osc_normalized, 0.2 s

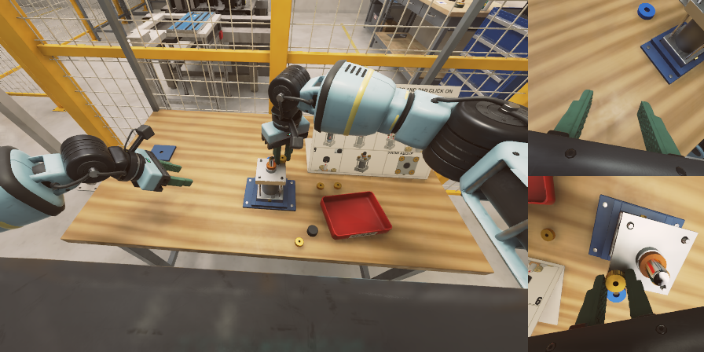R 530 -26 145, 1 0 -100, -46 89 0, 23. L 463 254 128, 45 -46 -77, -71 -70 0, 56. Base. Camera 134 4 558, 62 3 -78, 6 -100 0

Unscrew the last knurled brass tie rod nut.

[0.000, 0.003, 0.000, 0.001, 0.011, 0.351, 0.76, 0.000, 0.000, 0.000, 0.000, 0.000, 0.000, -0.02, 0.000, 0.000, 0.000]
